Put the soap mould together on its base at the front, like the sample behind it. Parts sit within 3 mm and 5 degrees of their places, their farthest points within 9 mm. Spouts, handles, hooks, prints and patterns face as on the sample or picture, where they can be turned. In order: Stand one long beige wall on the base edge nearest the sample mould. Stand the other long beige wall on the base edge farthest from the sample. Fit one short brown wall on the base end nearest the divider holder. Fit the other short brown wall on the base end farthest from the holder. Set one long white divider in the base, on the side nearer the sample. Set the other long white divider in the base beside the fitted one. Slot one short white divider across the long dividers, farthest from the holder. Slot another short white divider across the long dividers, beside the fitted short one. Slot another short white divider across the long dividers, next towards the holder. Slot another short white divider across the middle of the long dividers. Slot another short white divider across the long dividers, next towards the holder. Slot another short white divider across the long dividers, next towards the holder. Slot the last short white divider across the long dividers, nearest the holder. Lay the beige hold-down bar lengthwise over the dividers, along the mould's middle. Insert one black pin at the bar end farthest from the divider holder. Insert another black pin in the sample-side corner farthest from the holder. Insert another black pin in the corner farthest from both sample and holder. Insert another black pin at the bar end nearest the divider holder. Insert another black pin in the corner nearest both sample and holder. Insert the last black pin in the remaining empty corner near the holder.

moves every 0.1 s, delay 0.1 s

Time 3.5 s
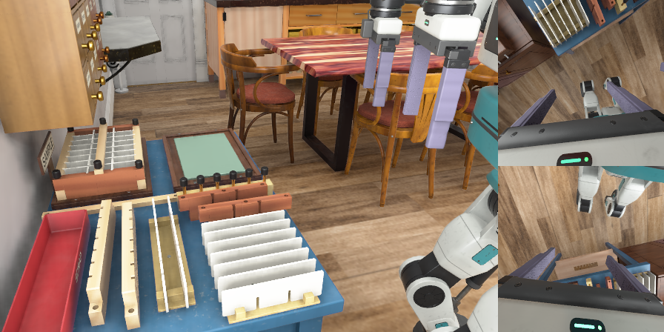C528 R573572471500600500490500400128e593516543 L571562396500600500509500600128e582511323

hold
L499500494
L498500486
L497500476
L497500468
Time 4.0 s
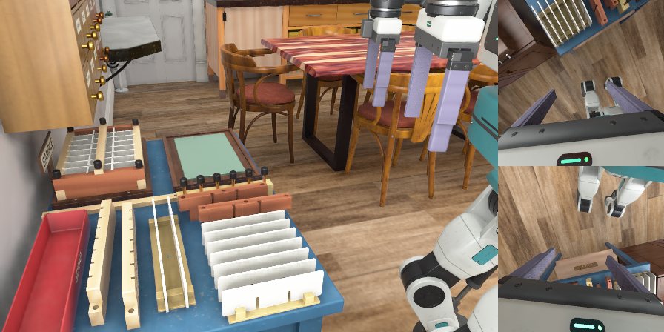C528 R573572472500600500490500400128e593516543 L570562392500600500509500600128e584511321

L496500464
L496500463
L496500466
L496500469
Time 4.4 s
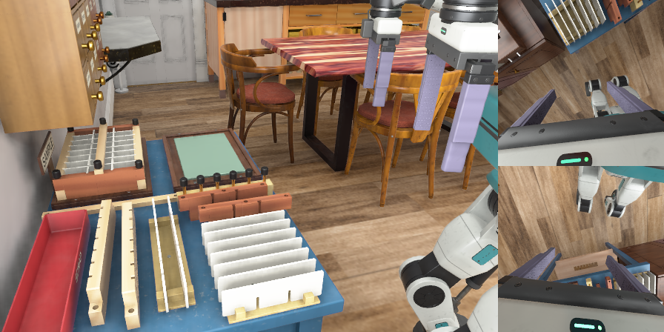C528 R573572471500600500490500400128e593516543 L569562376500600500509500600128e594516310

L497500476
L498500483
L499500491
hold
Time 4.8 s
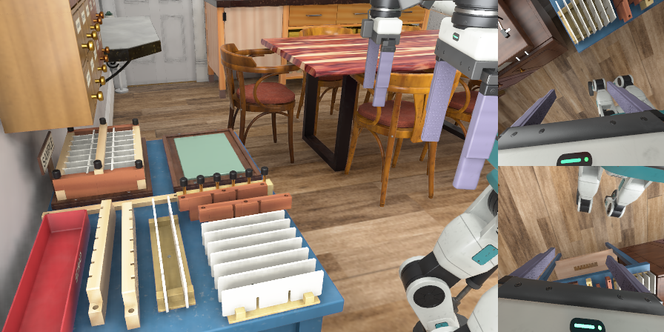C528 R573572471500600500490500400128e593516543 L568562367500600500509500600128e602520305

hold
hold
B503500504
B509500513
B518500527
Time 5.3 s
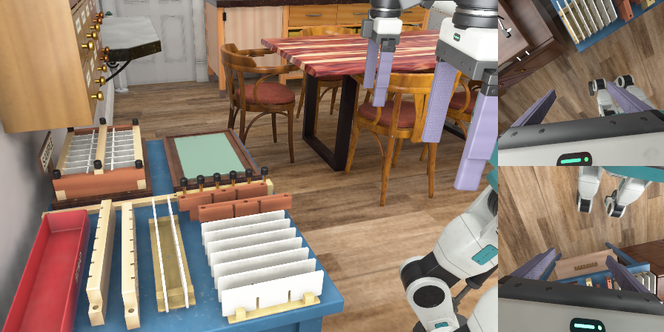C528 R573572471500600500491500400128e593516543 L568562366500600500509500600128e602520304

L499501499 B528501540
B536502551
R499500499 B542502560
R499500499 B546503568
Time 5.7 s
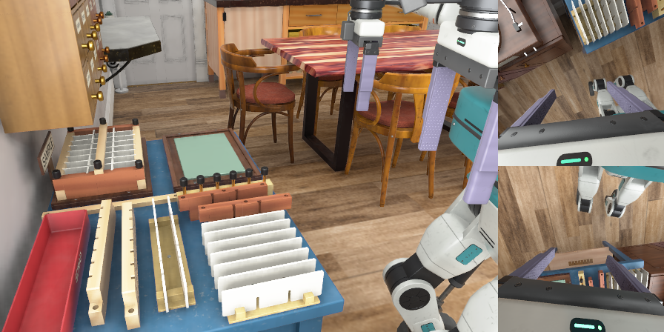C528 R558572462500600500502500400128e570516535 L565562357500600500498500600128e606520299

B550503573
L500500499 B551504575
R500501499 B551504574
B548503570
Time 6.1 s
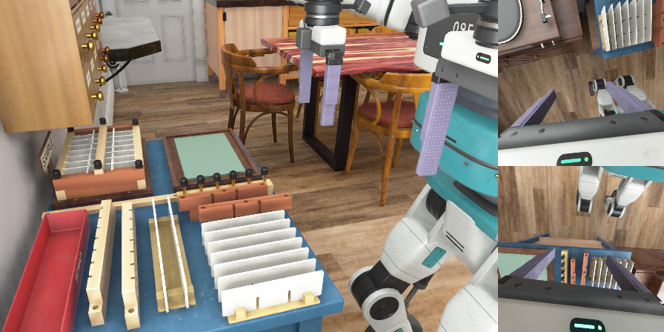C528 R532572439500600500524500403128e528516514 L561562339500600500476500597128e614520291

B545503565
B539502558
B532502548
R501499501 B524501536
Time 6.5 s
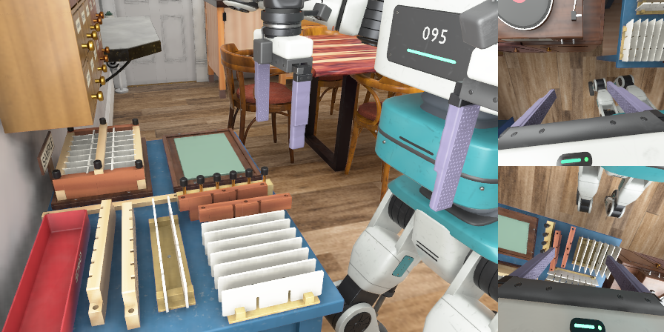C528 R513573414500600500542500409128e494516486 L562562321500600500457500591128e623520285

L501500501 B516500523
L500500501 B507500510
R500500502
hold
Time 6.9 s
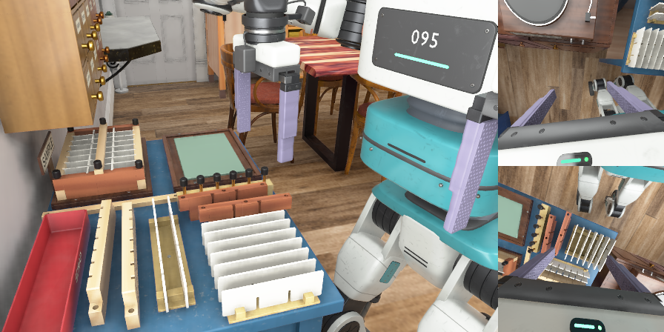C528 R507572403500600500549500413128e482516473 L563562314500600500451500587128e627520283

hold
L499500500
hold
hold
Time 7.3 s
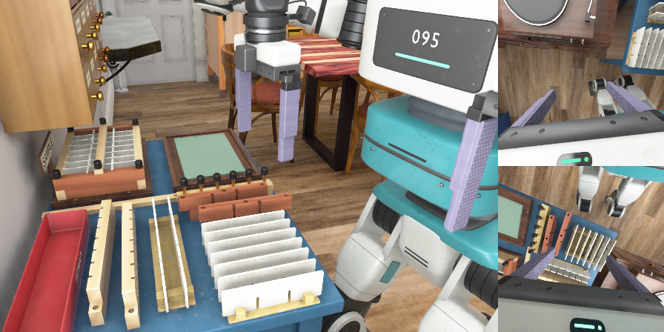C528 R507572404500600500549500413128e483516474 L563562315500600500451500587128e626520284

R492504499500507500460
R481508497500515500460
R470513495500525500460
R461516493500532500500
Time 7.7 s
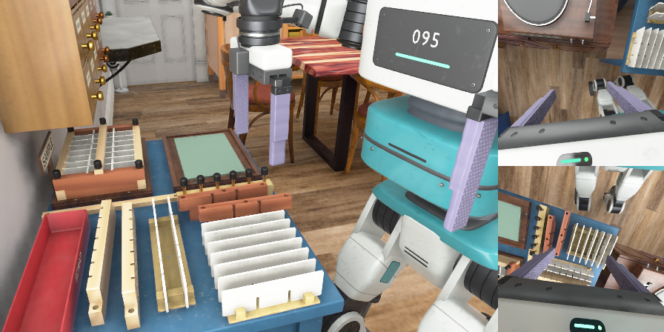C528 R503574403500600500540500408128e483517475 L563562315500600500451500587128e626520283

R456519493500535500500
R455520493500536501460
R455519492500537501460
R455519492500537501460e498506491
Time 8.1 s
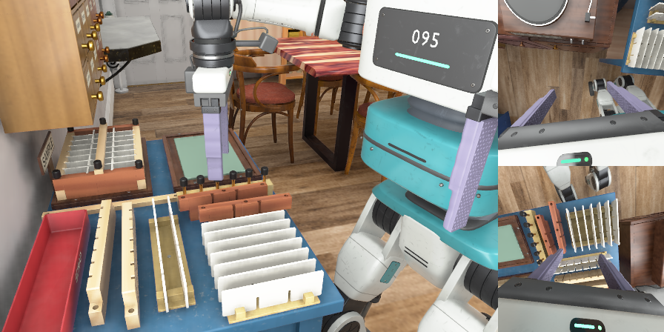C528 R485582400501600500489501401088e482521474 L563562315500600500451500587128e626520283

R455519492499537501460e498505489
R456519493499537501500e498506487
R455520492500537501466
R455521492500536501500
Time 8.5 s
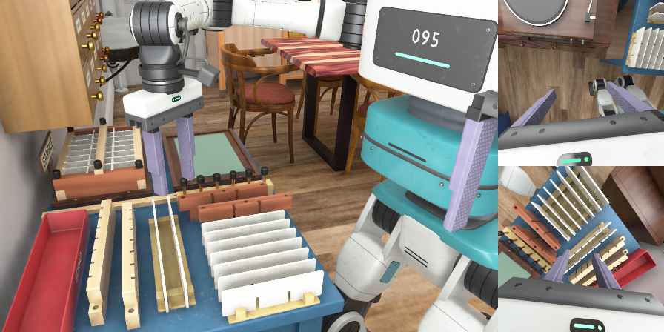C528 R466590396501600500438501422048e481524469 L563562315500600500451500587128e626520283

R459526492500534502500
R464530493500530502500
R475532495499521501500
R486530496499511501500
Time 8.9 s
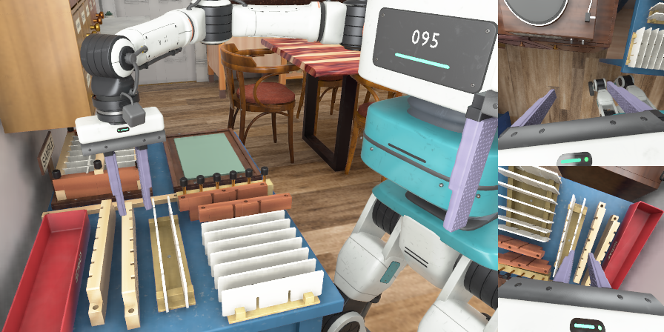C528 R448602393501600501408501462033e481530460 L563562315500600500451500587128e626520283

R494522498499504501500
R498514499
hold
R500502499
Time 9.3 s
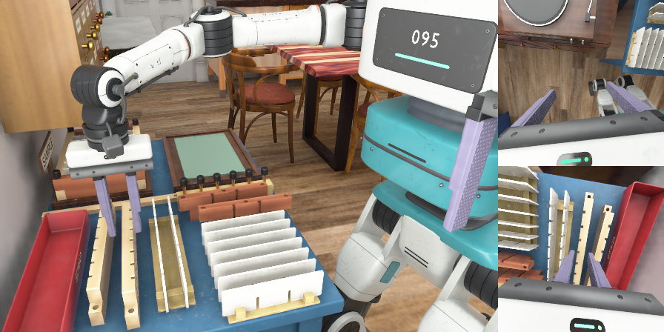C528 R445612392501600500404500472033e481535457 L563562315500600500451500587128e626520284

hold
hold
R501508500
R501517501501500501500
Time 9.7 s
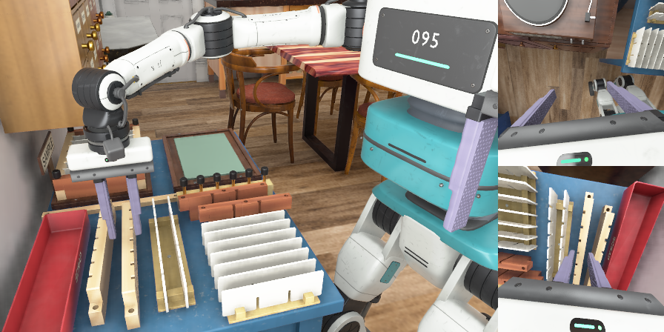C528 R445612392500600500404500472033e481535457 L563562315500600500451500587128e626520283

R501524501
R500525500
R500520500
R500512500
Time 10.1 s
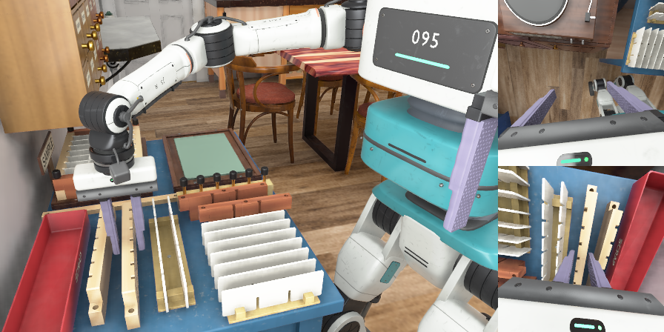C528 R445622392500600501404500472033e482539456 L563562315500600500451500587128e626520283

R500505500
R500502500
hold
R499500500500500500476
hold
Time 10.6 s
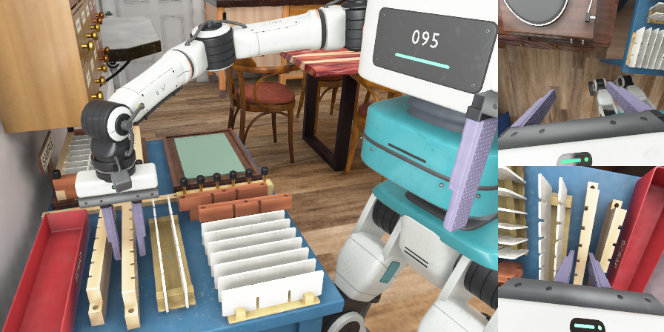C528 R445625392499600500404500472033e482541455 L563562315500600500451500587128e626520283

hold
hold
hold
hold
R500492500
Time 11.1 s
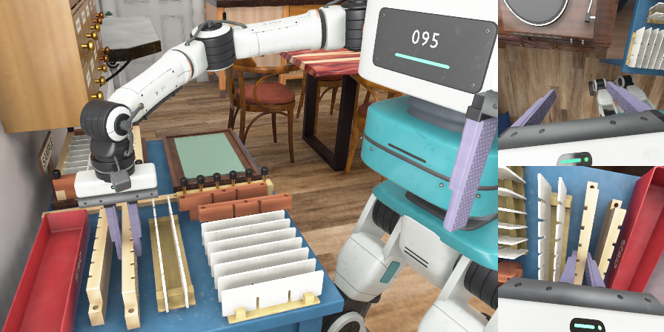C528 R445625392499600501404500472020e482541455 L563562315500600500451500587128e626520283

R500481500
R500466500
R501454501
R501449506
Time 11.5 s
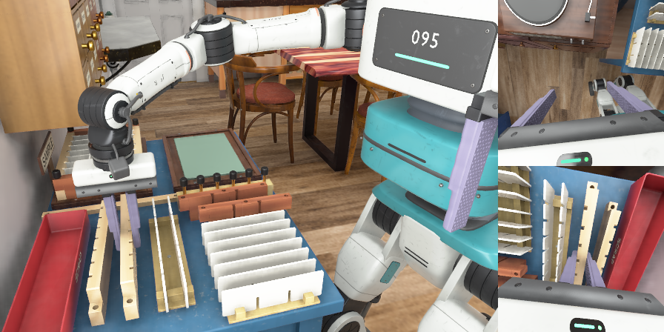C528 R445617392499600501404499472020e482537457 L563562315500600500451500587128e626520283

R501453516
R501468533
R502484548
R503495555e506494550
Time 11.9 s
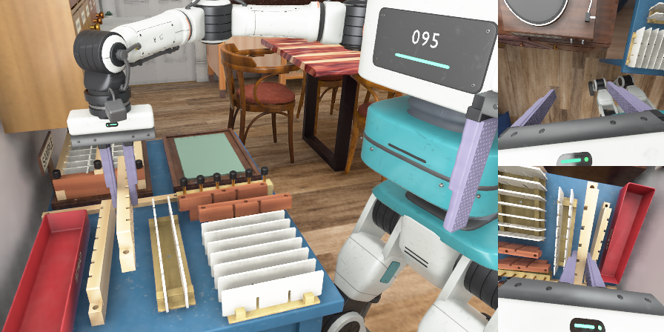C528 R445598399499600500404499471020e481528466 L563562315500600500451500587128e626520283

R503499555
R503500555
R503499556
R503499556
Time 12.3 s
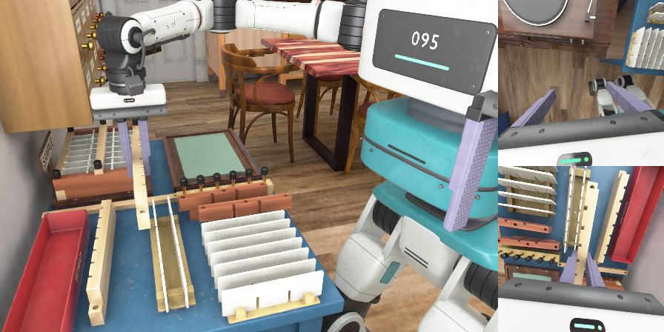C528 R446597423499600500404499472020e485527488 L563562315500600500451500587128e626520284

R503500556
R503500555
R503500555
R503499555
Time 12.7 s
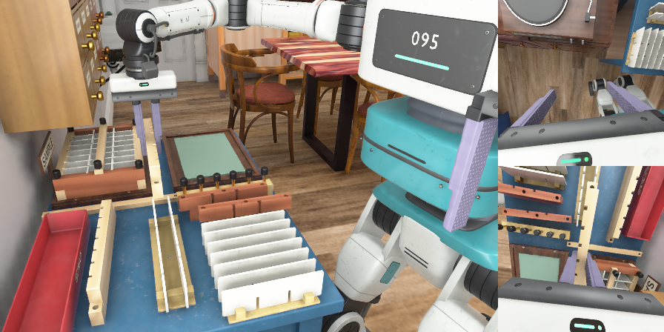C528 R446597448499600500404499472020e493529507 L563562315500600500451500587128e626520284

R502499555
R502499555
R503500556
R503502556
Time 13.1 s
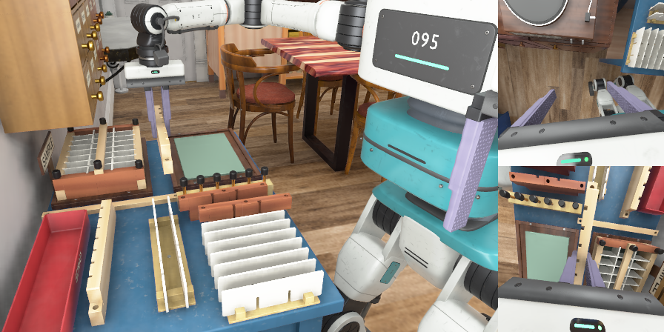C528 R447597472499600500404499471020e505530521 L563562315500600500451500587128e626520284

R502507553
R502520544
R502533533
R501538517
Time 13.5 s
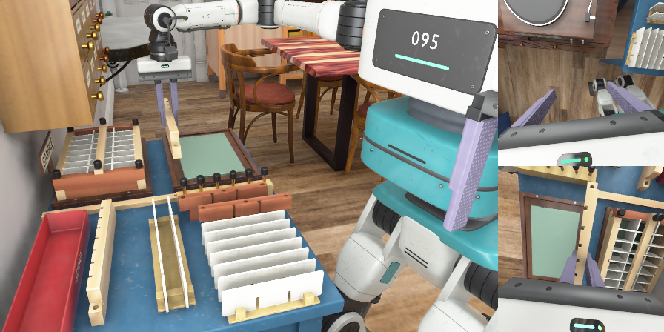C528 R447601495500600500404500472020e514532529 L563562315500600500451500587128e626520284

R500535505
R500525500
R500515500
R500506500
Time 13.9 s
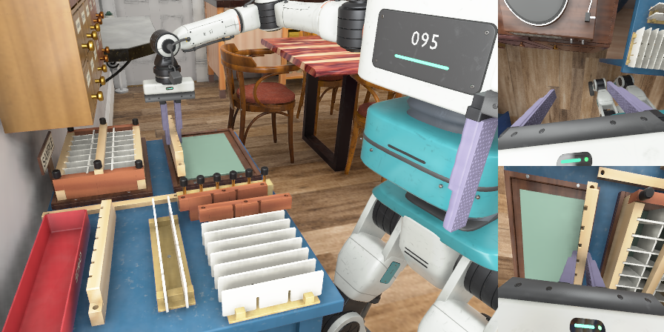C528 R447616499500600501404500471020e515533529 L563562315500600500451500587128e626520284

R500501499
hold
hold
R500501500
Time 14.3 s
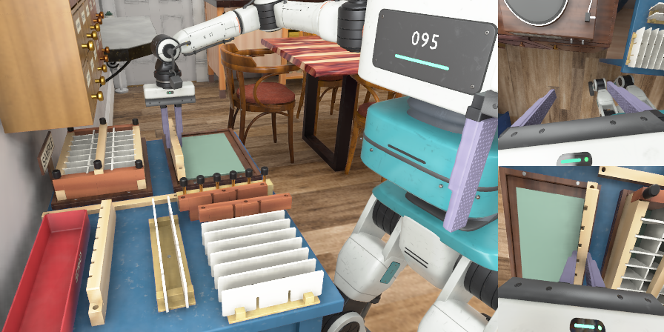C528 R447618499499600500404500472020e514533529 L563562315500600500451500587128e626520284

R499504500
R499505499
R500505499
R500505500
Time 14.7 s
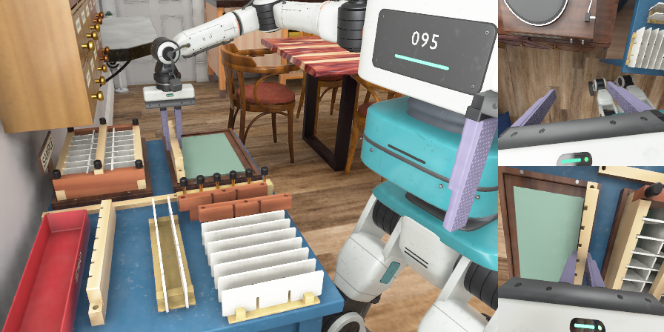C528 R447620499499600500404500472020e514533528 L563562315500600500451500587128e626520284

R500504500
R500502500
R500501500
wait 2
R500501500500500500513
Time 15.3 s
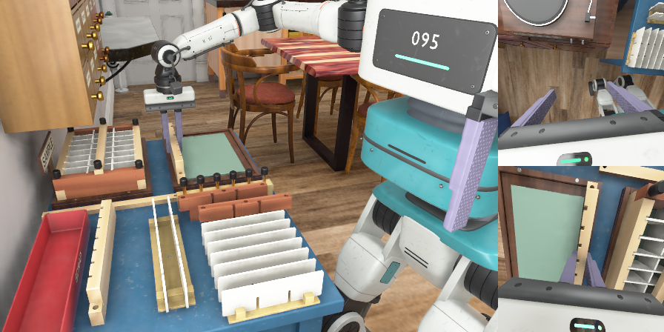C528 R447622499499600501404500472020e513533528 L563562315500600500451500587128e626520284

hold
hold
hold
hold
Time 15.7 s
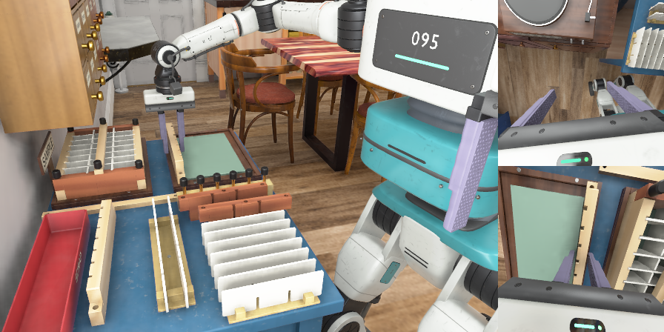C528 R447622499499600501404500472033e513533528 L563562315500600500451500587128e626520284

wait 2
R500489500
R500477499
R500467491
R500463480499500499500
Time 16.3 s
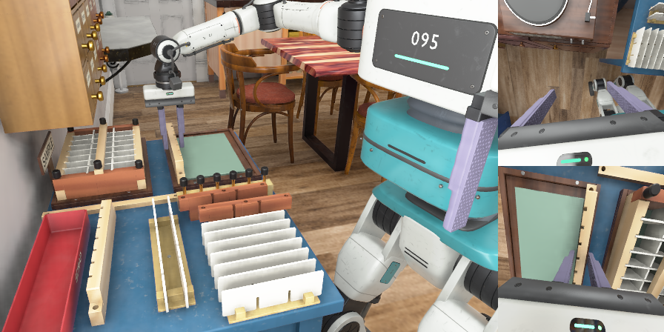C528 R447617499499600501404500472033e514533529 L563562315500600500451500587128e626520284

R501473465498500499500e490495493
R501487452498501499500e483496489
R501496446498501499500e479496484 Le501500500
R501500445497501499500
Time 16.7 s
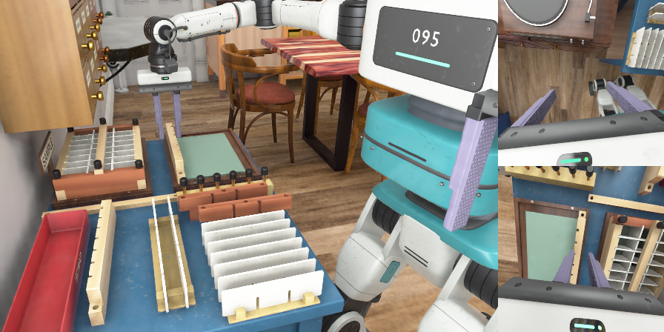C528 R448606485500600498404500472033e511531526 L563562315500600500451500587128e626520283

R499500445497501499500
R499500444497500499500
R497500445497500500500
R495500446497501500500
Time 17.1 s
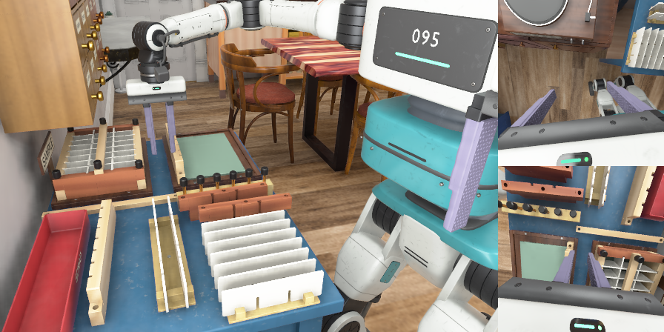C528 R448606461502600495404500473033e500531516 L563562315500600500451500587128e626520283

R492500446497501499500e475498467
R489500446497501499500e476498464
R486500447497501500500e478500462
R484500448497500500500e480502459
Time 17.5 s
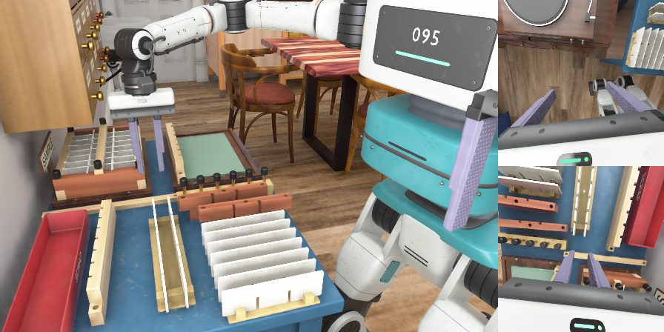C528 R446606437503600491403501475033e490530501 L563562315500600500451500587128e626519283

R482500448497500500500e482501455
R481500448497501500500
R481501449497501500500
R482503452497501500500
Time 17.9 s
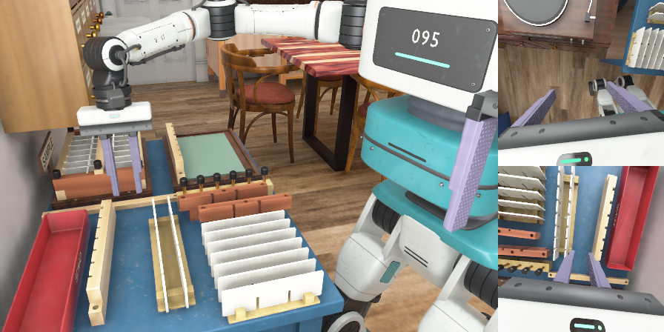C528 R439606414504599487403501475033e483531481 L563562315500600500451500587128e626520283

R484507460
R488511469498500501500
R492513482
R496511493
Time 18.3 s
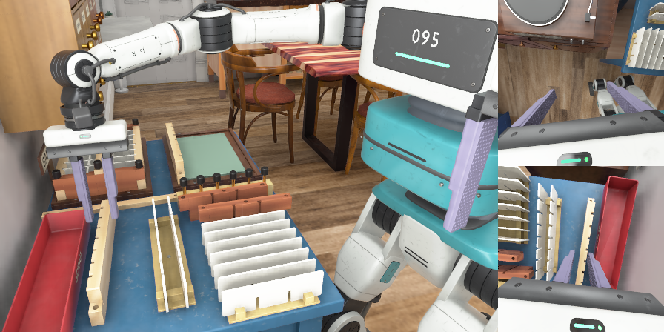C528 R433608396505599484403501476033e481534461 L563562315500600500451500587128e626520283

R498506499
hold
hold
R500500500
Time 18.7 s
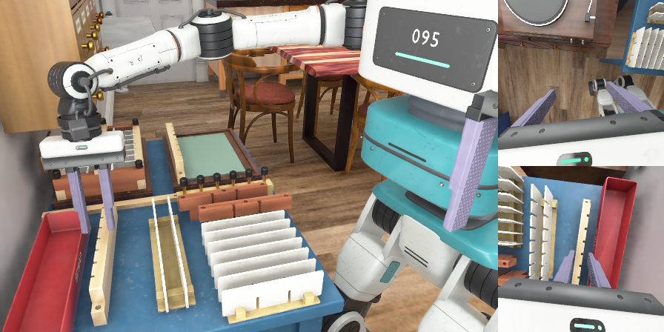C528 R432611394504599483403500476033e481536458 L563562315500600500451500587128e626520283

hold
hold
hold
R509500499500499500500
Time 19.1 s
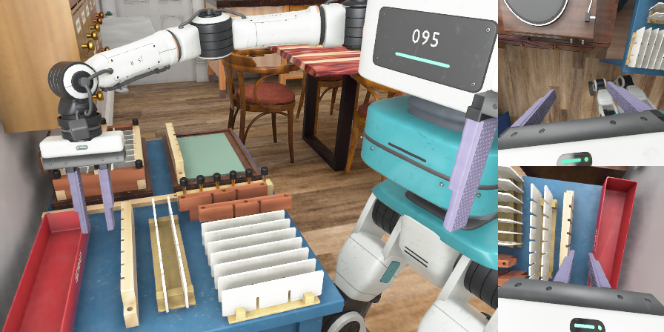C528 R432611394504599483403500476033e481536458 L563562315500600500451500587128e626520283

R517499498
R523499498500498500500
R525500498499497499500
R520501498
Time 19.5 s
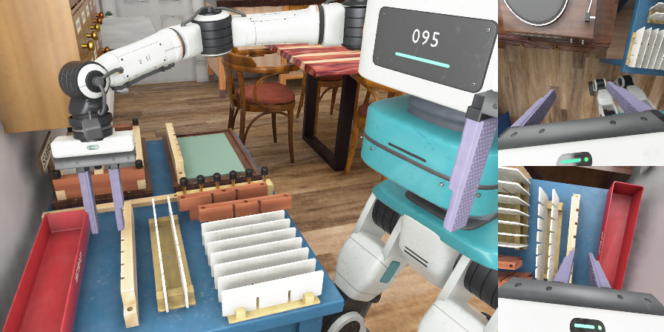C528 R438611393504599484403499474033e481535463 L563562315500600500451500587128e626520283

R512501499500499499500
R506501499
R502500500
hold
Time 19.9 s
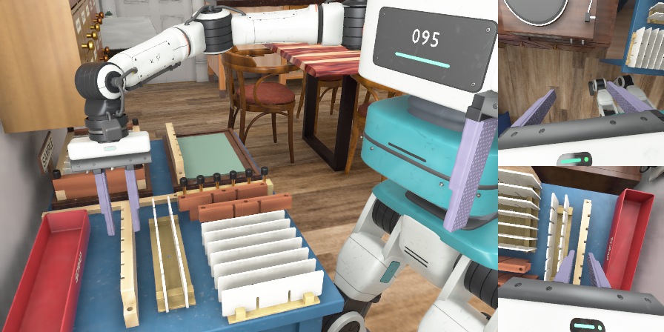C528 R444612393505598483404500472033e481535467 L563562315500600500451500587128e626520283

hold
R500509500500499500500
R500518500
R500524500
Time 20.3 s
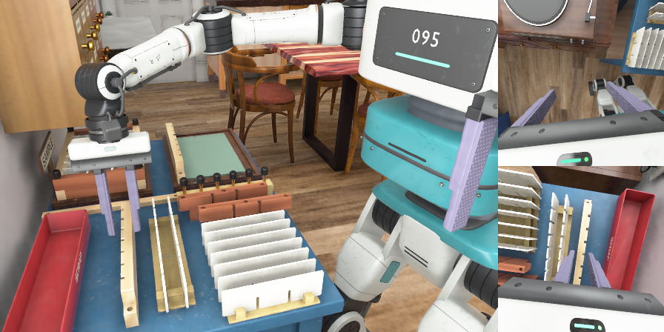C528 R444613393505598483404500472033e481536467 L563562315500600500451500587128e626520283

R500524499
R500520500
R500513500
hold
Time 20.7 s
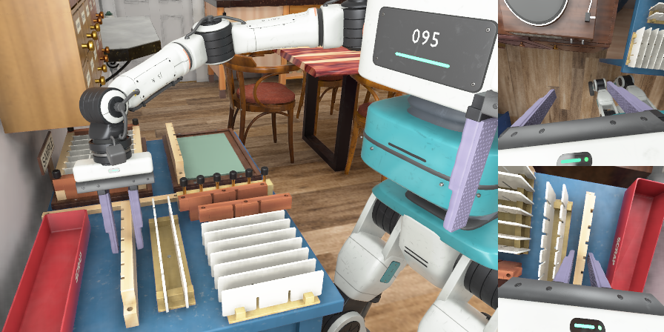C528 R444623393506598483404501471033e481540465 L563562315500600500451500587128e626520283

hold
R499500500500500500476
hold
hold
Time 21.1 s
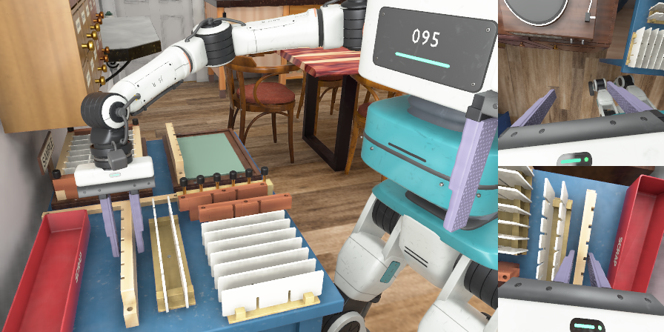C528 R444624393505598483404500471033e482541465 L563562315500600500451500587128e626520283

hold
hold
hold
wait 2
R500492500
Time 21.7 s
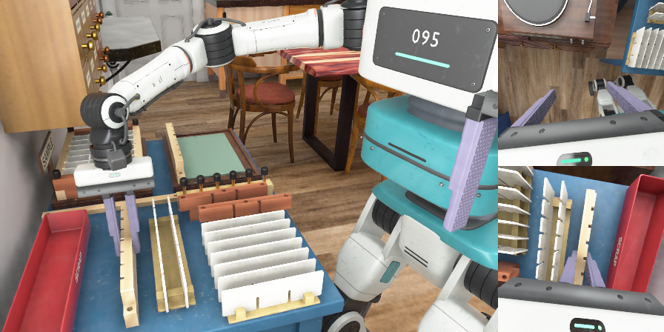C528 R444624393505598483404500471020e482541465 L563562315500600500451500587128e626520283

R500483500
R500468499
R501458501
R504455509
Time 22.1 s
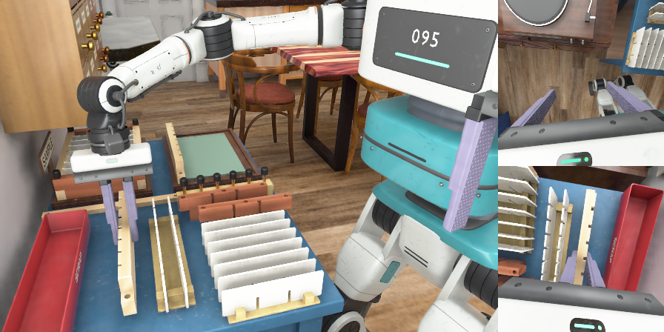C528 R444615393505598483404500471020e481538466 L563562315500600500451500587128e626520283

R509460519e502478525 Le501500500
R514473533
R519487544
R521497549
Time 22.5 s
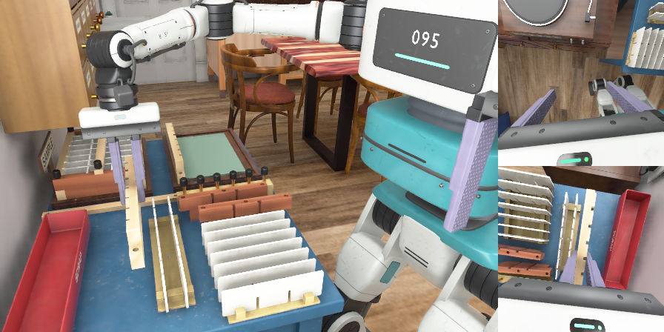C528 R448600403505598483404500471020e482529477 L563562315500600500451500587128e626520284

R521500549
R521500549
R521500549
R520500549
